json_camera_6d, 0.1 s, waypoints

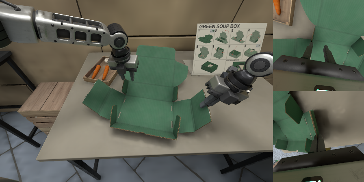R 266 56 459, -32 61 73, 93 36 10, 2. L -41 -62 546, 11 53 84, 97 12 -20, 36. Base. Head 11 46. Camera 480, 0 -70 -72
{"right": {"position": [0.266, 0.056, 0.459], "rotation": [0.204, -0.705, 0.679, 0.926, 0.364, 0.100], "gripper": 0.002}, "left": {"position": [-0.041, -0.062, 0.546], "rotation": [0.207, -0.841, 0.499, 0.972, 0.119, -0.201], "gripper": 0.036}, "base": [0.000, 0.000, 0.000], "head": [0.190, 0.799]}

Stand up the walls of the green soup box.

{"right": {"position": [0.270, 0.055, 0.465], "rotation": [0.191, -0.704, 0.684, 0.981, 0.116, -0.154], "gripper": 0.000}, "left": {"position": [-0.040, -0.062, 0.546], "rotation": [0.207, -0.841, 0.499, 0.972, 0.119, -0.202], "gripper": 0.036}, "base": [0.000, 0.000, 0.000], "head": [0.189, 0.796]}
